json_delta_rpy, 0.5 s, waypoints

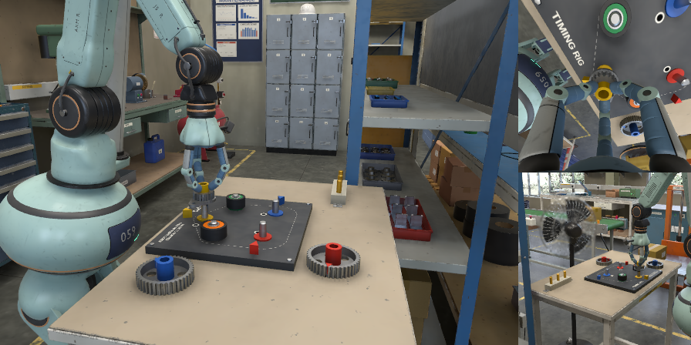R 274 -46 97, 0 0 -100, 61 -79 0, 20, tips 0 -19 145, 14 8 145, -15 9 145. Base. Camera 573 -834 359, -21 94 -27, 98 22 0

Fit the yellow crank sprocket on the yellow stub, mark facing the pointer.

{"arm": {"position": {"x": 1.4, "y": -0.2, "z": -27.3}, "rotation": {"roll": 0.0, "pitch": 0.0, "yaw": 2.7}, "grip": 0.04, "thumb": {"thumb_x": 0.0, "thumb_y": 10.1, "thumb_z": -4.3}, "index": {"index_x": -12.9, "index_y": -7.8, "index_z": -7.2}, "middle": {"middle_x": 12.9, "middle_y": -7.9, "middle_z": -7.5}}, "base": {"forward": 0.5, "left": 0.5, "turn_left": 0.0}}
